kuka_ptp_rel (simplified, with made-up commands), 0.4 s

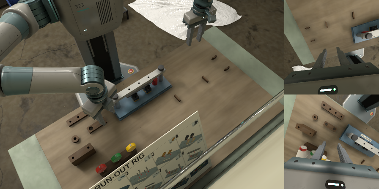R joints 115 33 -111 110 -73 77 41, 553 -142 167, -1 0 -100, -51 86 1, 50. L joints 88 73 -69 136 104 -104 -115, 394 359 185, 0 0 -100, 0 -100 0, 43. Torso joints 634. Base. Camera 959 -162 977, -46 20 -87, 45 89 -4

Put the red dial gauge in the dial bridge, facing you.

R: PTP_REL {A1 -1.90, A2 1.53, A3 0.52, A4 -5.53, A5 -1.10, A6 1.76, A7 -23.07}
L: PTP_REL {A1 -1.07, A2 1.07, A3 -0.38, A4 0.20, A5 -1.22, A6 0.83, A7 -1.15}
SET_torso({t1 1.1})
